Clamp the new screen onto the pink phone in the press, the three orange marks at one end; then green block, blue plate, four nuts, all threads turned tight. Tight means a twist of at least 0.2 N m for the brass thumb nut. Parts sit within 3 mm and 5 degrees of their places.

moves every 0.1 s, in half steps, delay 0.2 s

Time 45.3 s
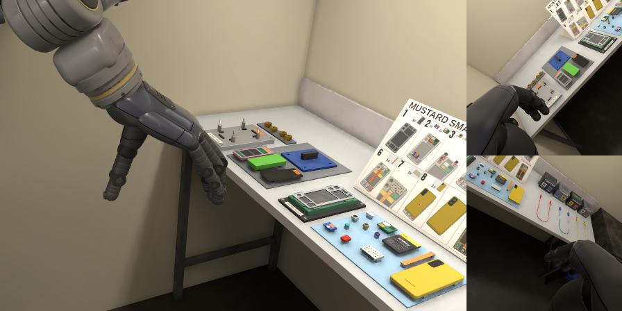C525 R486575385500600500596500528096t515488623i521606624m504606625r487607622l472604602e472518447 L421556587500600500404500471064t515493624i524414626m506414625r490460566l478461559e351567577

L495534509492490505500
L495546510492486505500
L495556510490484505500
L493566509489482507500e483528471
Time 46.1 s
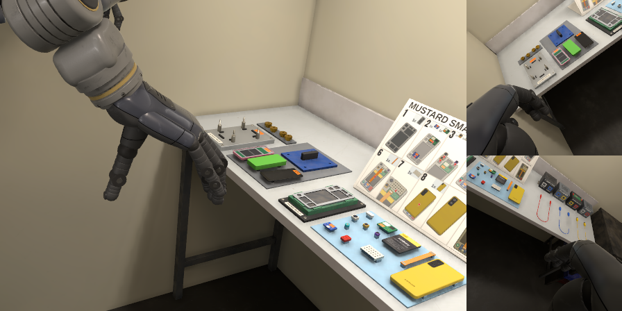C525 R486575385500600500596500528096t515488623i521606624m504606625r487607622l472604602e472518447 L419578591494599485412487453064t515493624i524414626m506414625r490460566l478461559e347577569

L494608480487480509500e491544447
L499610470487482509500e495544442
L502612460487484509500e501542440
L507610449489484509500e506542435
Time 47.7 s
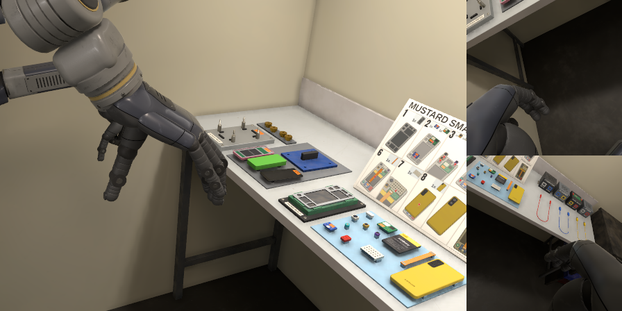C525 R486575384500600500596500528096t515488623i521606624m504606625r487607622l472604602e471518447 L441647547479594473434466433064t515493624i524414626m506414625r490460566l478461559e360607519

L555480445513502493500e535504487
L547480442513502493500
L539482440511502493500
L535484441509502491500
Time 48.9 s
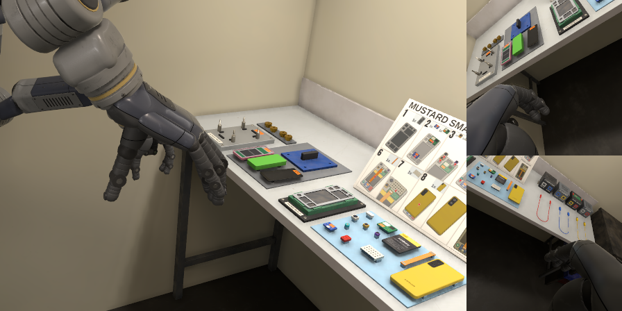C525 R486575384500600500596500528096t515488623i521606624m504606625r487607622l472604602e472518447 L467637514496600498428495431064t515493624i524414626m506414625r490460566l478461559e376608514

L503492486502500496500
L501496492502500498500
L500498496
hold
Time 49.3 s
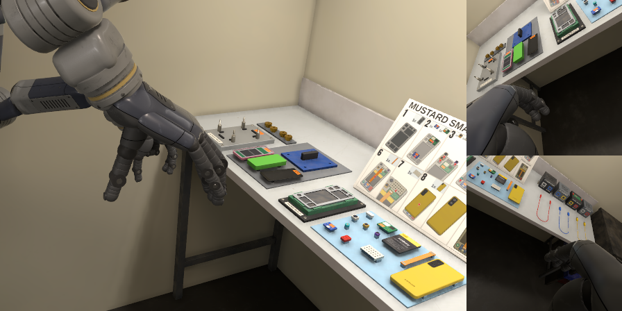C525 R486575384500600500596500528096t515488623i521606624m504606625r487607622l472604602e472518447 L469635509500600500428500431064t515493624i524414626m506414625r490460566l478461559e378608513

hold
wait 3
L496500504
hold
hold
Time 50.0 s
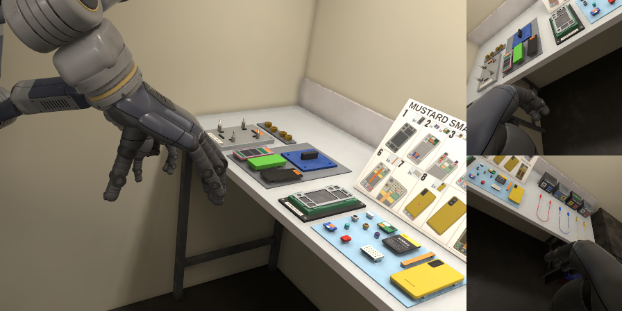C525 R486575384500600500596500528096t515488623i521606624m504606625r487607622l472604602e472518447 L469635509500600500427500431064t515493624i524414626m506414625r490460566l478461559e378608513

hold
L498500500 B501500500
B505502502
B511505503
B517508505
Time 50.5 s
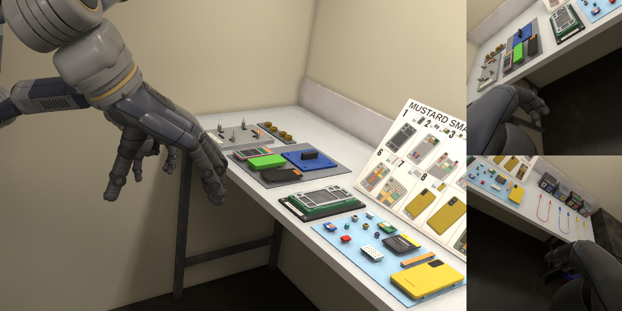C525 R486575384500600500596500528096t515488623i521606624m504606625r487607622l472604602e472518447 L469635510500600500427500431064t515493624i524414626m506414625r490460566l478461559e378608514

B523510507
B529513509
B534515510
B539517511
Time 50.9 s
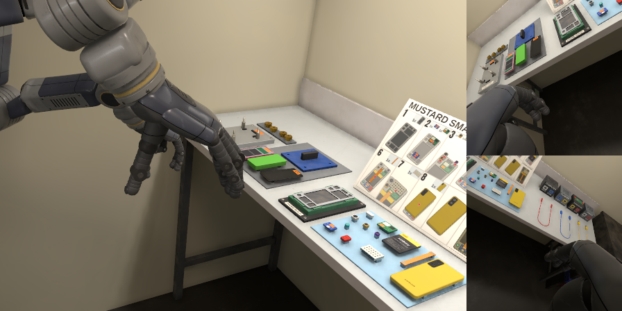C525 R495575392500600500595500530096t515488623i521606624m504606625r487607622l472604602e480518457 L475635517500600500429500430064t515493624i524414626m506414625r490460566l478461559e385608521

B543519513
B547521514
B550522515
B552523516
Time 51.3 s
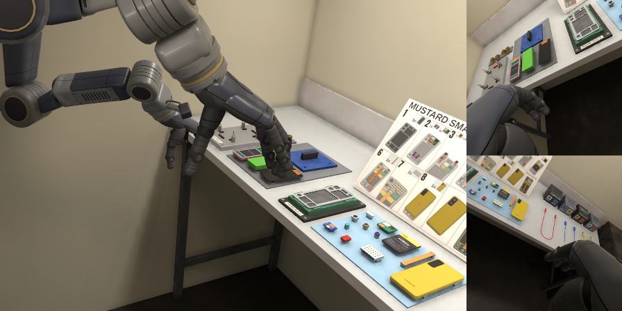C525 R512575410500600500594500534096t515488623i521606624m504606625r487607622l472604602e496518474 L488635534500600500431500427064t515493624i524414626m506414625r490460566l478461559e399608535

B554524517
B556525517
B557526517
B557526517
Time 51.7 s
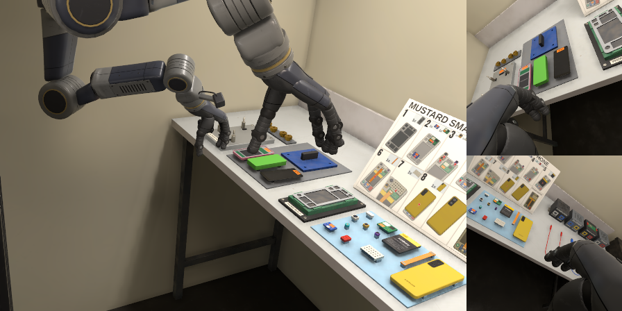C525 R534575434500600500592500538096t515488623i521606624m504606625r487607622l472604602e515518498 L503635557500600500435500424064t515493624i524414626m506414625r490460566l478461559e414608554

B556525517
B555525517
B554524517
B552523516
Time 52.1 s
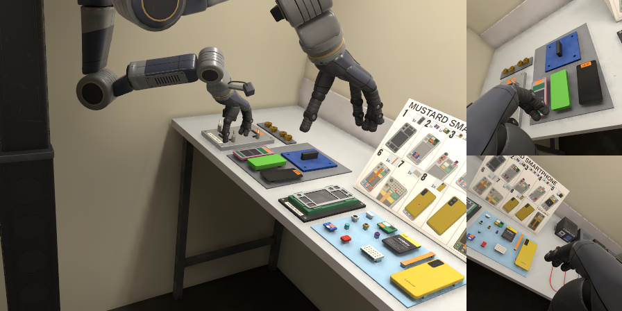C525 R554575458500600500590500543096t515488623i521606624m504606625r487607622l472604602e529518517 L517635579500600500439500421064t515493624i524414626m506414625r490460566l478461559e426608569

B548522514
B544520513
B541518512
B536516511
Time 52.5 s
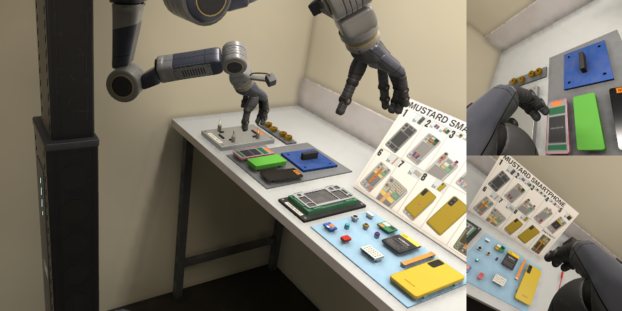C525 R573575484500600500588500547096t515488623i521606624m504606625r487607622l472604602e545518542 L530635603500600500443499418064t515493624i524414626m506414625r490460566l478461559e440608588

B531514510
B526511508
B521508506
B514506504
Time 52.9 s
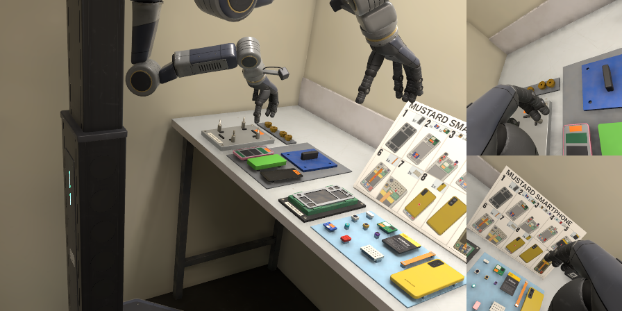C525 R586575504500600500586500550096t515488623i521606624m504606625r487607622l472604602e558518562 L539635622500600500446499416064t515493624i524414626m506414625r490460566l478461559e450608605

B508504503
hold
hold
hold
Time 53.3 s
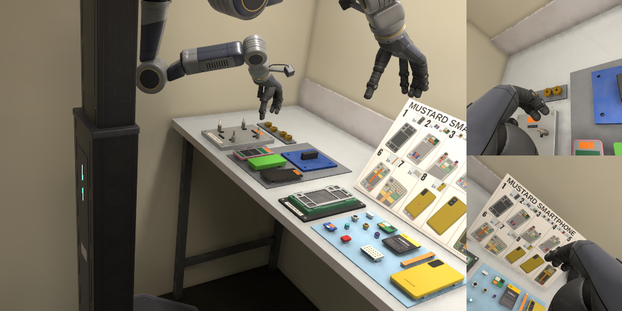C525 R590575511500600500586500551096t515488623i521606624m504606625r487607622l472604602e560518567 L542635628500600500447499415064t515493624i524414626m506414625r490460566l478461559e452608608

hold
R500500502
hold
hold
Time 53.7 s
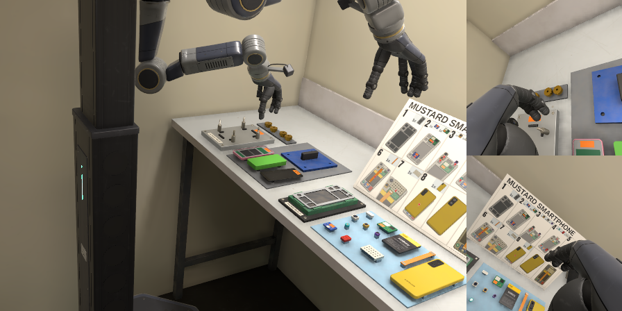C525 R590575510500600500586500551096t515488623i521606624m504606625r487607622l472604602e560518567 L541635627500600500447500415064t515493624i524414626m506414625r490460566l478461559e452608608

hold
hold
L487510489500476500500
L478522480500450500500
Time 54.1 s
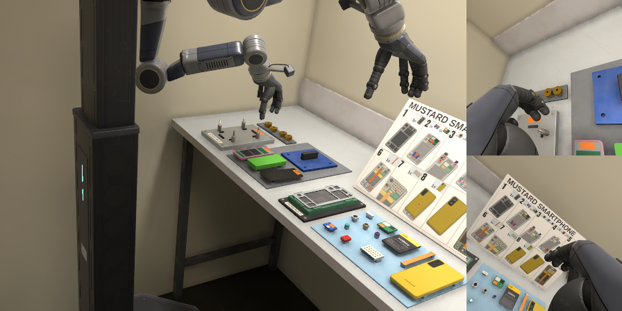C525 R590575510500600500586500551096t515488623i521606624m504606625r487607622l472604602e560518567 L542635627500600500447500415064t515493624i524414626m506414625r490460566l478461559e453608608

L476532476502430500500
L476540476502416500500
L478546478502410500500
L482548484502412500500
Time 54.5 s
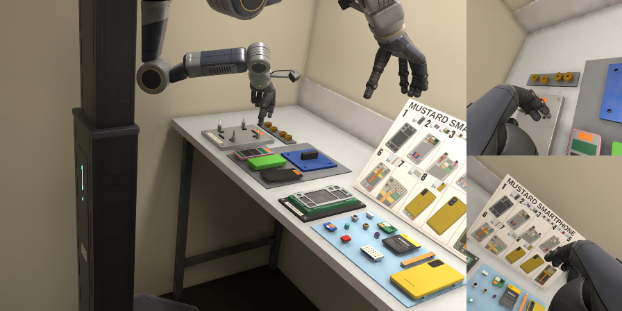C525 R590575510500600500586500551096t515488623i521606624m504606625r487607622l472604602e560518567 L538641623500600500486500401064t515493624i524414626m506414625r490460566l478461559e459608606

L485554487502428500500
L487560491502448500500
L491552495500474500500
L496538498
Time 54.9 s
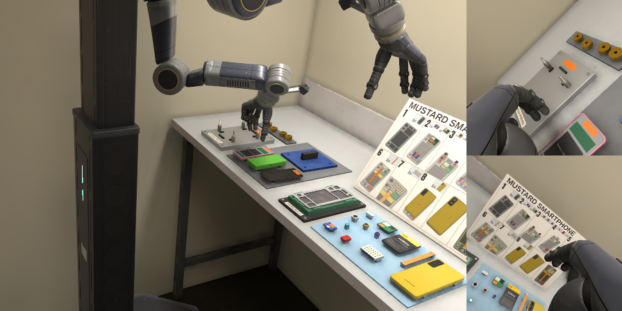C525 R590575510500600500586500551096t515488623i521606624m504606625r487607622l472604602e560518567 L534651620499600502540502408064t515493624i524414626m506414625r490460566l478461559e468606603

L498520500500498498500
hold
hold
hold
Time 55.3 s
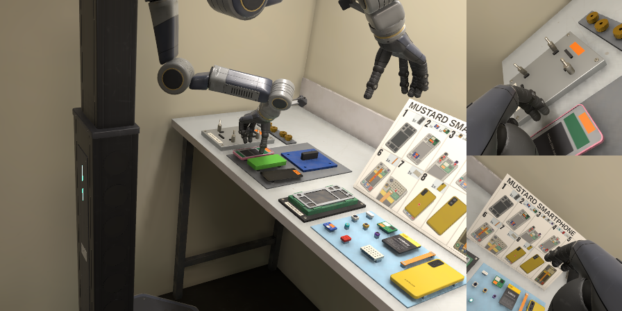C525 R590575510500600500586500551096t515488623i521606624m504606625r487607622l472604602e560518567 L534660619499600502551502414064t515493624i524414626m506414625r490460566l478461559e470606602

L496512500498502500500t500497500i500501500m500502500
L496524500t500488500i500505500m500506500r500499498l501500499
L496524500t500495500i500502500m500503500r500499500l501500500
L496518500500502500500t500501500m501500500r500500501
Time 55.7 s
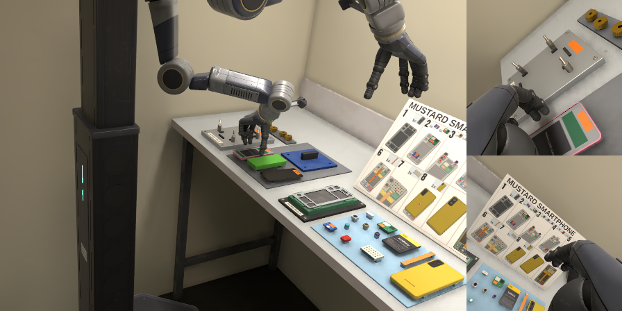C525 R590575510500600500586500551096t515488623i521606624m504606625r487607622l472604602e560518567 L534662619499600501550502413062t515492624i524414626m506414625r490460566l478461559e470606602

L496512500t500505500m500498500l500500501
Lt500504500
Lt500502500
hold
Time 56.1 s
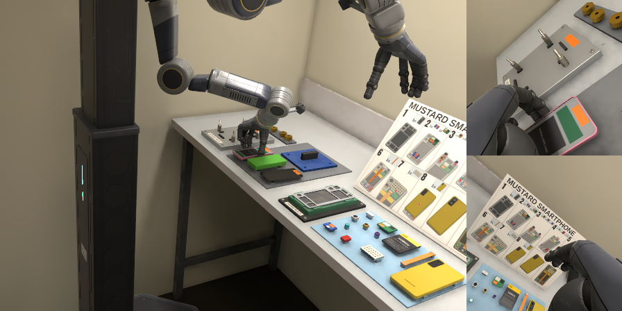C525 R590575510500600500586500551096t515488623i521606624m504606625r487607622l472604602e560518567 L533665619499600501549502413060t515490625i524416626m507416625r490460566l479461559e470606602

Lt500496500i500504500m500504500
L498498502500498500500t500495500m500505500
Li500504500m500505500
L498500502500498500500t500497500i500501500m500501500
L498498502t501490499i499504499m500503499r500500498l500500498
L498488500t501484498i499507499m500506498r500500497l501500497
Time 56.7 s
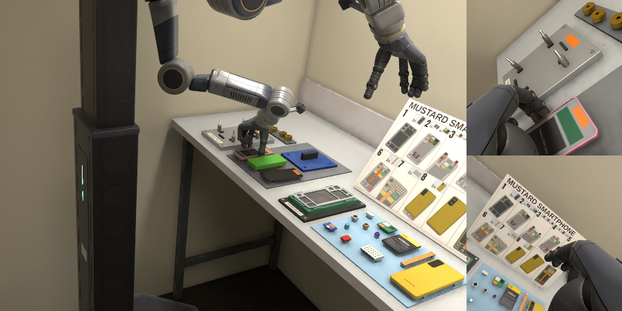C525 R590575510500600500586500551096t515488623i521606624m504606625r487607622l472604602e560518567 L533665619499600501550502413057t515490625i524418626m506418626r490460566l479461560e470606602

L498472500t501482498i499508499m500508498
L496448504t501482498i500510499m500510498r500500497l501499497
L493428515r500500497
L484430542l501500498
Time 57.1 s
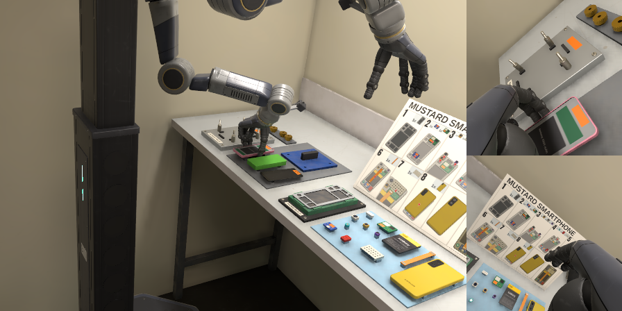C525 R590575510500600500586500551096t515488623i521606624m504606625r487607622l472604602e560518567 L533661620499600501550502414054t515488624i523418625m506419625r490460563l479461557e470606602

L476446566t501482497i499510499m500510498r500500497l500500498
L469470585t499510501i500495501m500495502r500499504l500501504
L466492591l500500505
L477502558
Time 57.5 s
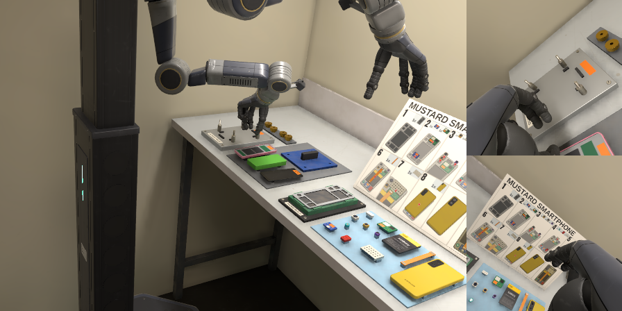C525 R590575510500600500586500551096t515488623i521606624m504606625r487607622l472604602e560518567 L531648628499600501550501414028t516471622i523428624m506428623r490460561l479461555e467606604

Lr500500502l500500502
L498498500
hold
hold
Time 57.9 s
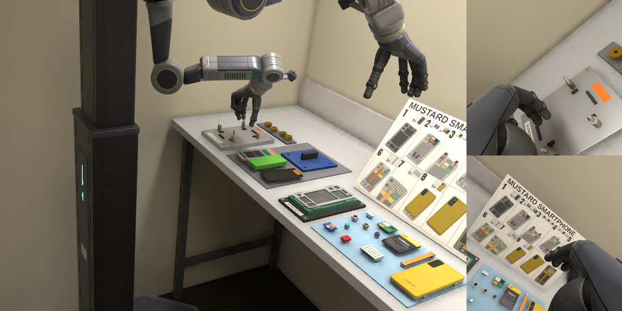C525 R590575510500600500586500551096t515488623i521606624m504606625r487607622l472604602e560518567 L526648641499600501550501414047t515484624i524422625m506422625r490459565l479461559e464607607

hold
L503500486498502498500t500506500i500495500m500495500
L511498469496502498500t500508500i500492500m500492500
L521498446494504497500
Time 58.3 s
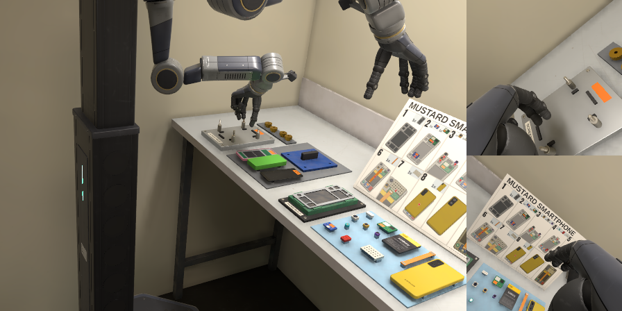C525 R590575510500600500586500551096t515488623i521606624m504606625r487607622l472604602e560518567 L527647640499600501550502414048t515484624i524422625m506422625r490460566l479461560e464607606

L528500427490508495500t500504500
L529504419489510493500
L531510421487510493500
L524528434487510493500
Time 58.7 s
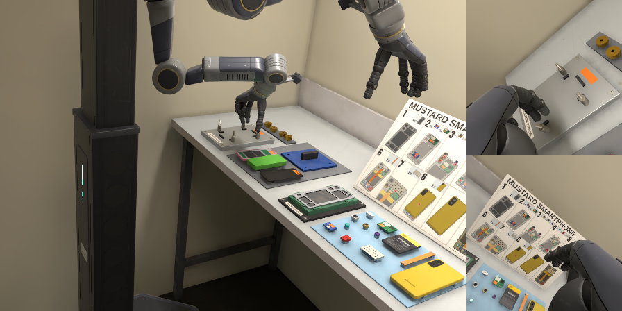C525 R590575510500600500586500551096t515488623i521606624m504606625r487607622l472604602e560518567 L531647629501600496547496412063t515492624i524414625m506414625r490460566l479461560e466607605

L518544450489508493500
L508542473
L501530492496502498500
L498516500
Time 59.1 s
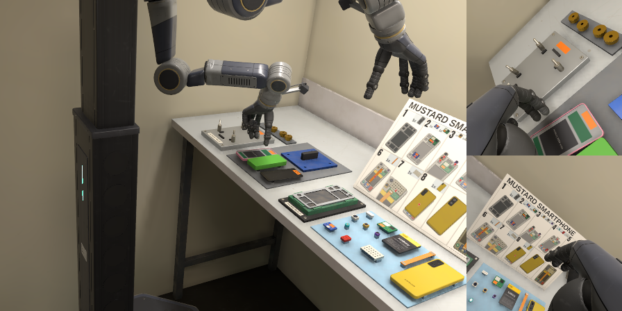C525 R590575510500600500586500551096t515488623i521606624m504606625r487607622l472604602e560518567 L537654614506599488540487409064t515492624i524414625m506414625r490460566l479461560e468606603

hold
hold
hold
L500506500
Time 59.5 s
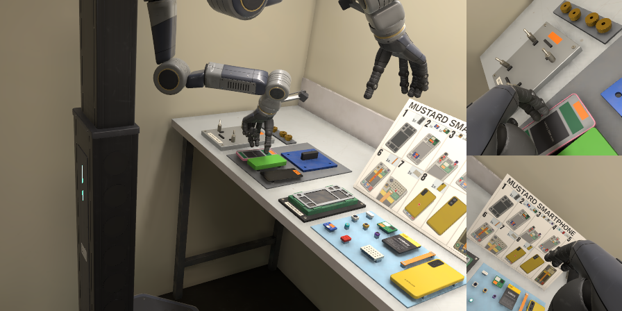C525 R590575510500600500586500551096t515488623i521606624m504606625r487607622l472604602e560518567 L538658613506599486539485409064t515492624i524414625m506414625r490460566l479461560e467606603

L500514500
L500516500
L498514502502502498500
L496508504
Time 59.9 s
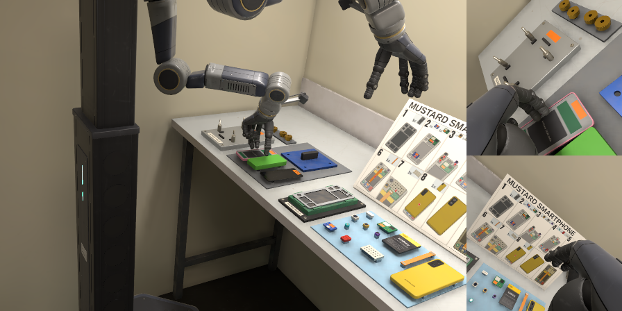C525 R590575510500600500586500551096t515488623i521606624m504606625r487607622l472604602e560518567 L538660613506599486539485409064t515492624i524414625m506414625r490460566l479461560e468606603

L493502507500500500500
L491500511
L489500513m500498500
L489500513
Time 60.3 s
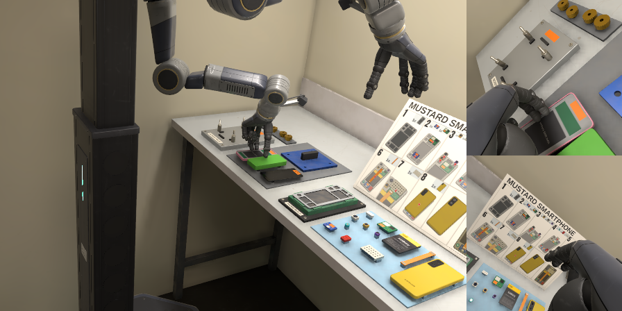C525 R590575510500600500586500551096t515488623i521606624m504606625r487607622l472604602e560518567 L537661614506599487539485409063t515492624i524414625m506415625r490460566l479461560e467606604

L491500511
L493494511506500503500
L493488511514500505500i500499500
L495490510519500506500
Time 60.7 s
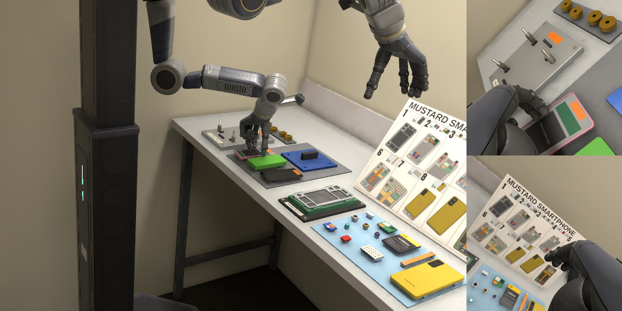C525 R590575510500600500586500551096t515488623i521606624m504606625r487607622l472604602e560518567 L536661617505599489539487409064t515493624i524414625m506413625r490460566l479461560e465607604

L493496513521500508500
L495498509515500507500m500501500
hold
hold
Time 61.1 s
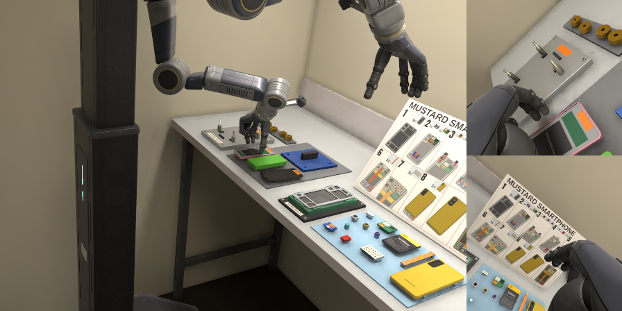C525 R590575510500600500586500551096t515488623i521606624m504606625r487607622l472604602e560518567 L535660620500600502539502408064t515493624i524414625m506413625r490460566l479461560e468606604

hold
L496512500498496500500t500496500i500501500m500501500
L494524501498494500500t501491500i500504500m500504500r500500499l500500499
L496524500t500496500i500502500m500502500r499500500l501500500
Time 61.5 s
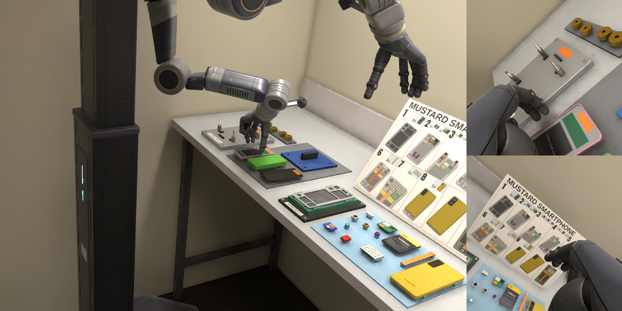C525 R590575510500600500586500551096t515488623i521606624m504606625r487607622l472604602e560518567 L534661620500600502540502409063t515492624i524414625m506414625r490460566l479461560e468606603

L496520500t500502500r500500501
L496512500m500499500r500500501
Lt500503500
L498500500t500501500
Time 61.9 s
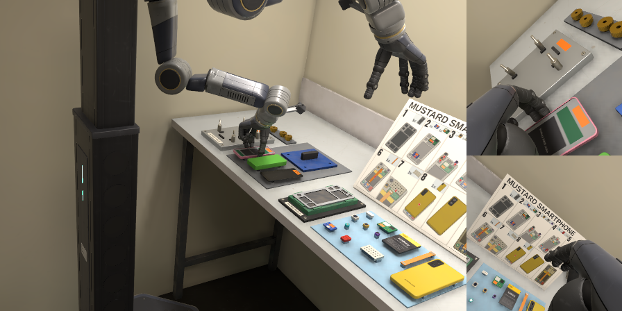C525 R590575510500600500586500551096t515488623i521606624m504606625r487607622l472604602e560518567 L534665620500600501542501409059t515490624i524416625m506416625r490460566l479461560e468606603

hold
Lt500495500i500504500m500504500
Li500505500m500505500
L498498502t500495500i500505500m500505500
L498498502502498500500i500501500m500501500
Lt501489499i500503499m500503499r500500498l500500498
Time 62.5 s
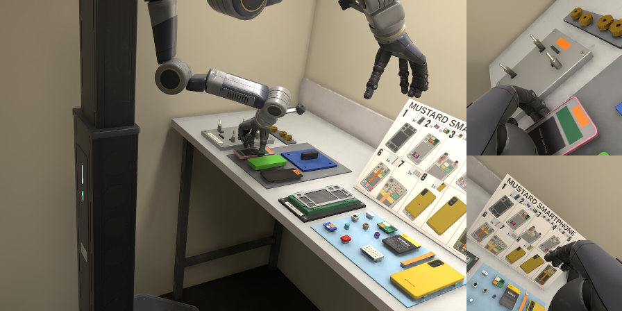C525 R590575510500600500586500551096t515488623i521606624m504606625r487607622l472604602e560518567 L534665620500600501542501409057t515489624i524418625m506418625r490460566l479461560e468606603

L498488500t501482498i499507499m500506498r500500497l500500497
L498472500t501482498i499508499m500508498
L496448504t501482498i499510500m500510499r500500497l501500497
L493428513500498500500m500510499r500500497
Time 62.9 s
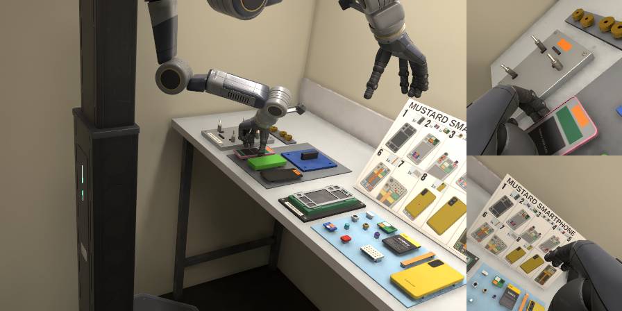C525 R590575510500600500586500551096t515488623i521606624m504606625r487607622l472604602e560518567 L534664620500600502543502410054t515487624i524418625m506418625r490460564l479461558e469606603

L483430540500496500500l501499497
L474444567500494500500r500500497
L465468583500492500500
L462490594500492500500t501481498r500499497l500500498
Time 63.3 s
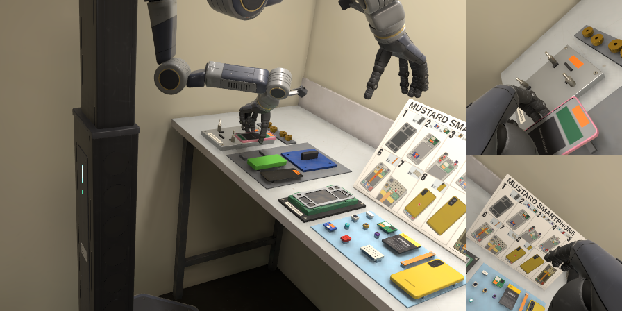C525 R590575510500600500586500551096t515488623i521606624m504606625r487607622l472604602e560518567 L533651624500600502544502410054t515488624i523419626m507419625r490460561l479461555e467606604

L464508594500492498500
L466522587500494498500
L474546565r499499498l500499499
L483566540
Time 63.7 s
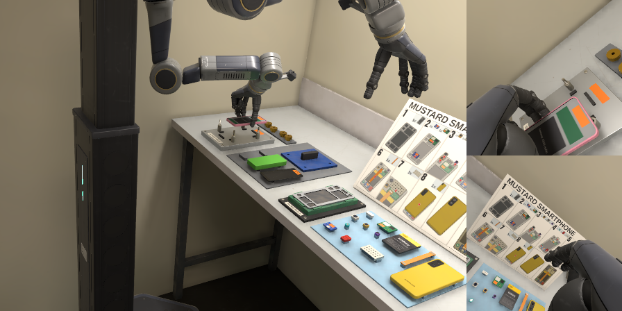C525 R590575510500600500586500551096t515488623i521606624m504606625r487607622l472604602e560518567 L525649646500600501550501413054t515488625i524419626m507419626r491459558l479460552e461608608

L492558519502500500500
L496538504
L498516498r500498499l500499499
hold
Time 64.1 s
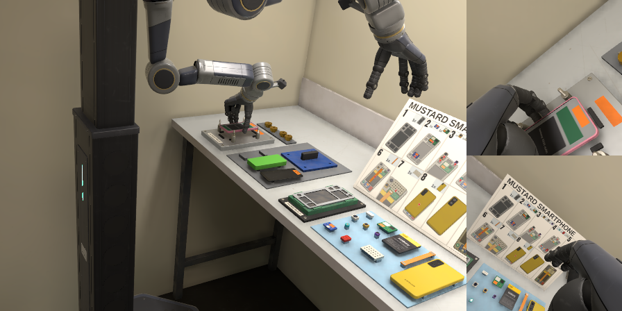C525 R590575510500600500586500551096t515488623i521606624m504606625r487607622l472604602e560518567 L522661654500600501550501413054t515488625i524419626m507419626r490458557l479459552e460608608

hold
hold
hold
L498502500
L498506500
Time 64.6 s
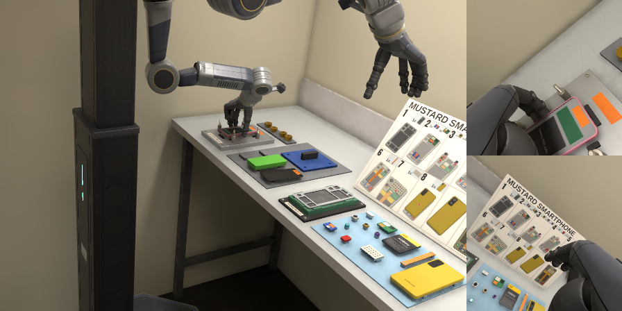C525 R590575510500600500586500551096t515488623i521606624m504606625r487607622l472604602e560518567 L522662654500600502550501413054t515488625i524419626m507419626r490457556l478458551e460608608

L498508498
L498506498
hold
L498500500
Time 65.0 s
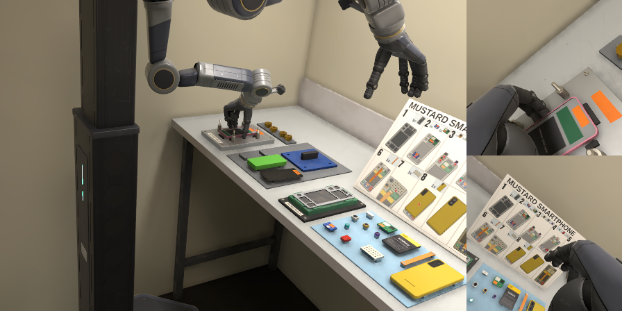C525 R590575510500600500586500551096t515488623i521606624m504606625r487607622l472604602e560518567 L522664654500600501550501413054t515488625i524419626m507419626r490457556l478458551e460608608

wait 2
Lt500491499i500505499m500505499
L498500500500502500500t501500500i500501500m500501500
Lt500502500i500498500m500498500
L496498500500500500500t500502500i500497500m500497500
L496488500t500503500i500496500m500496500
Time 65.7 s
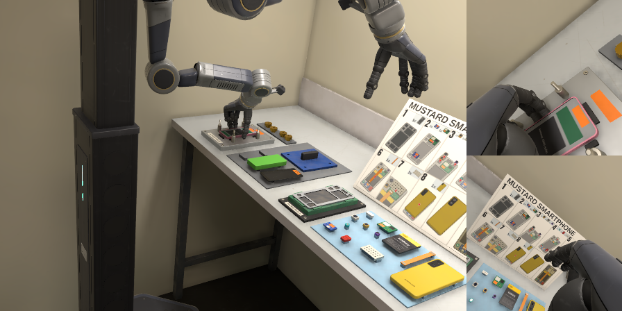C525 R590575510500600500586500551096t515488623i521606624m504606625r487607622l472604602e560518567 L522664654500600501550501413055t515489624i524418625m507418626r490457556l478458551e459608608

L500474496t500503500i500496500m500496500
L508454479t500503500i500498500r500501502l500501501
L517440460500504500500m500499500r500504504l501503503
L527448437500522500500r500501505l501502505
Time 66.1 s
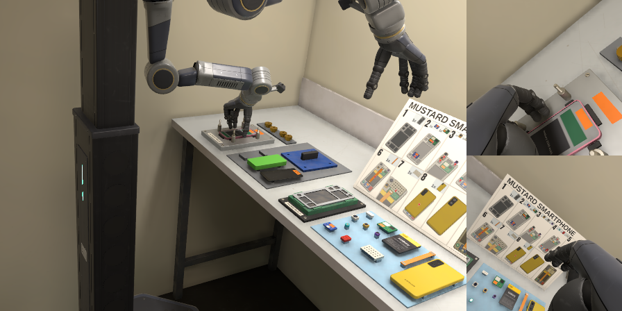C525 R590575510500600500586500551096t515488623i521606624m504606625r487607622l472604602e560518567 L522661654500600501550501413062t515492625i524414626m507415626r490457556l478458551e459608608

L535464421498546502500r500501503
L537482414498574502500t500499500r500499505l500500502
L538494414498594500500l500499503
L538500414498602500500l500500503
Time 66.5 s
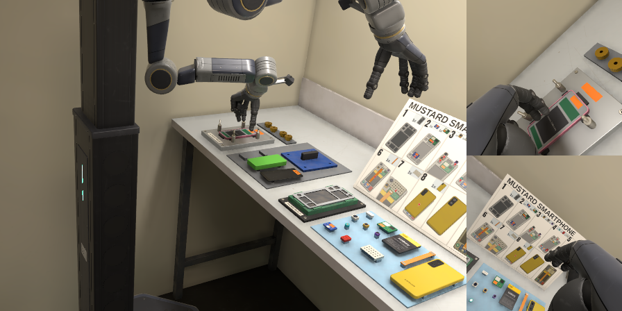C525 R590575510500600500586500551096t515488623i521606624m504606625r487607622l472604602e560518567 L528650641500600501533501406065t515493625i524414626m507413626r490459561l479461555e459608608

L538500414498604500500r500500502
L538500412498604498500
L538500412498604498500r500501501l500500501
L538500412498604498500r500501501
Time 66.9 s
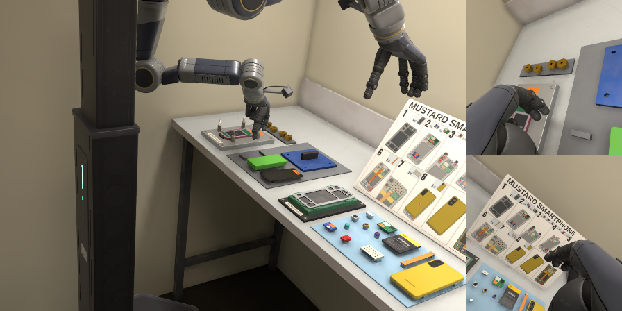C525 R590575510500600500586500551096t515488623i521606624m504606625r487607622l472604602e560518567 L537650622499600500459500409064t515493625i524414626m507413626r490459564l478461558e448608609

L538500414498604498500
L540500414498604498500l501500501
L539500418498604498500
L531502437498598498500
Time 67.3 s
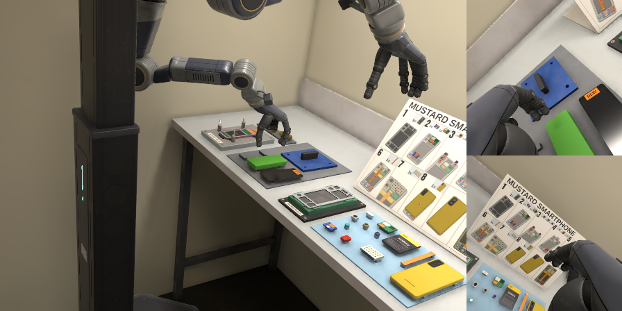C525 R590575510500600500586500551096t515488623i521606624m504606625r487607622l472604602e560518567 L546650599499600500403499475064t515493625i524414626m507413626r490460566l478461559e446608610

L522508458498592498500
L514522475496590498500
L505538491496588498500
L500542502498580498500
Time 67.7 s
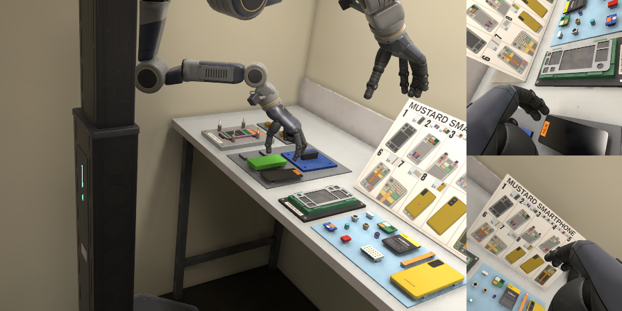C525 R590575510500600500586500551096t515488623i521606624m504606625r487607622l472604602e560518567 L552651587499600501408499540064t515493625i524414626m507413626r490460566l479461560e453608609

L498532504498568498500
L498520504498550498500
L498508502500524498500
hold
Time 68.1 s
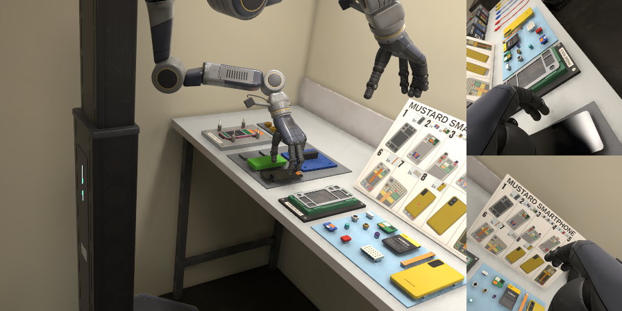C525 R590575510500600500586500551096t515488623i521606624m504606625r487607622l472604602e560518567 L553660586500600499451501587064t515493625i524414626m507413626r490460566l479461560e468606610

hold
hold
L498508500498500500500
L500518500t500495500i500502500m500503500l500500499
